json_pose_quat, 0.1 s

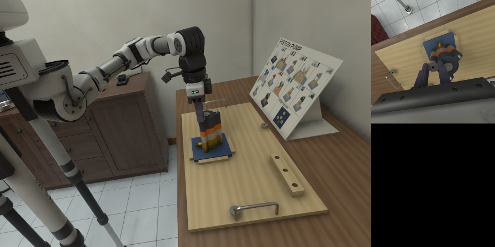R 607 -141 177, 0 0 -100, 47 88 0, 23. Base. Camera 377 -665 504, 27 81 -52, 90 -41 -17
{"arm": {"position": [0.607, -0.141, 0.177], "rotation": [0.001, -0.241, -0.971, 0.001], "gripper": 0.023}, "base": [0.000, 0.000, 0.000]}

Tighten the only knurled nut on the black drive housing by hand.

{"arm": {"position": [0.607, -0.140, 0.177], "rotation": [0.001, -0.459, -0.888, 0.000], "gripper": 0.034}}
